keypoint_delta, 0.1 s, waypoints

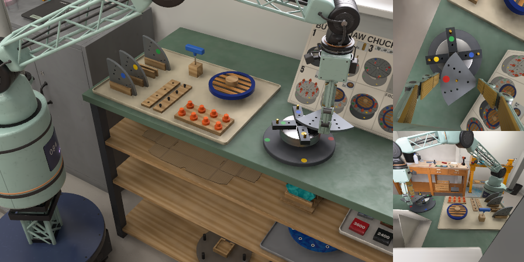R 371 918 1222, 0 100 0, 27 0 96, 125. Base. Camera 1025, -2 62 78, 100 4 0

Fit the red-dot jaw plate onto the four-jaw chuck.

R499500500506499519496499481 B500500500
